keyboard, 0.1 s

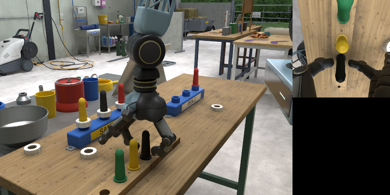R -2 384 695, 0 100 0, -86 0 51, 38, tips 0 -32 158, 30 125 157, 0 29 160, -30 123 159. Base. Camera 425, 0 31 95, 100 0 0

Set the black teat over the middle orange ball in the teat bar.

> x4 thumb 0 4 0 middle 0 -3 0
